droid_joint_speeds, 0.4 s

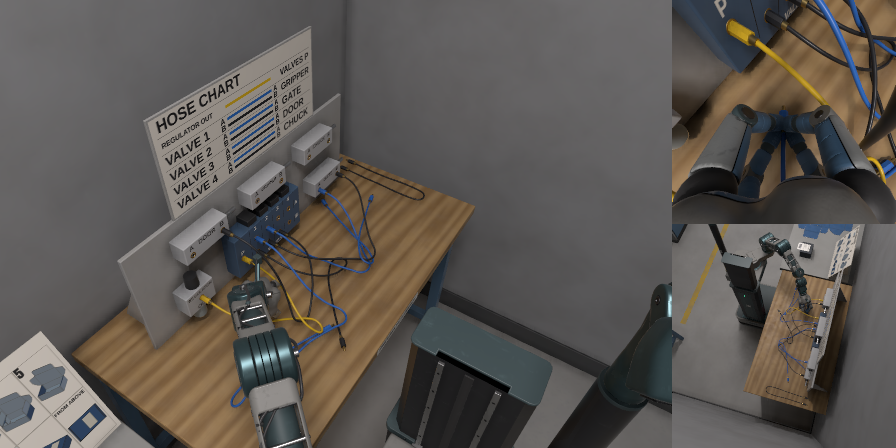R joints 44 84 49 77 10 16 145, -254 -573 66, -50 -36 -79, 5 90 -44, 6, tips 0 -10 153, 8 0 152, 0 15 156, -15 0 156. Torso joints 577. Base. Camera 357 42 1146, -61 -39 -69, -54 84 1

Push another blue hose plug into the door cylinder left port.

[-0.17, 0.14, -0.10, 0.15, 0.05, -0.19, 0.02, 1.00, 0.000, 0.003, -0.002, -0.006, 0.000, -0.004, 0.000, -0.004, -0.004, 0.006, 0.000, -0.004, 0.000, 0.000, 0.000, 0.000]
